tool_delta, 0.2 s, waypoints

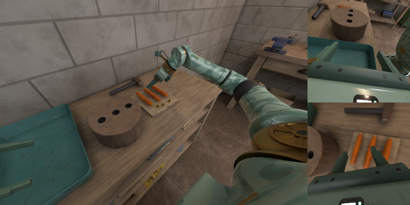R -11 339 517, -62 77 15, 37 11 92, 65. L -339 316 108, 73 42 53, 58 3 -82, 110. Base. Head -36 43. Camera 463, 0 68 73, 100 0 0

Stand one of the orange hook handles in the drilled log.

R511511535484477521483 L499500500500500500500 B500500500
